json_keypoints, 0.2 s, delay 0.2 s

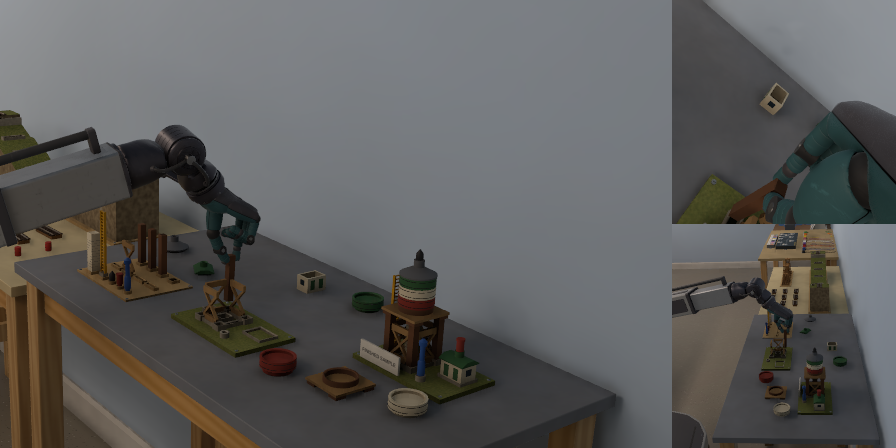R 758 -184 111, 0 1 -100, 99 -11 0, 0, tips 15 39 121, 16 60 122, 7 32 71, -8 29 65, -17 31 57. Base. Camera -336 -1490 678, 69 67 -28, 70 -71 5
{"arm": {"points": [757.9, -184.7, 231.5, 748.0, -183.0, 111.5, 767.8, -185.1, 111.5], "thumb": [15.2, 38.6, 121.2], "index": [16.0, 60.4, 121.8], "middle": [6.8, 32.1, 70.8], "ring": [-8.2, 28.9, 64.7], "little": [-17.2, 31.0, 57.0]}, "base": [0.0, 0.0, 0.000]}

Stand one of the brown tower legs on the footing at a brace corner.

{"arm": {"points": [748.6, -189.7, 227.6, 742.1, -188.1, 107.3, 762.0, -190.7, 107.9], "thumb": [17.1, 51.7, 116.1], "index": [18.2, 47.4, 117.9], "middle": [6.8, 31.8, 71.2], "ring": [-8.6, 29.2, 63.5], "little": [-16.1, 30.2, 58.4]}}
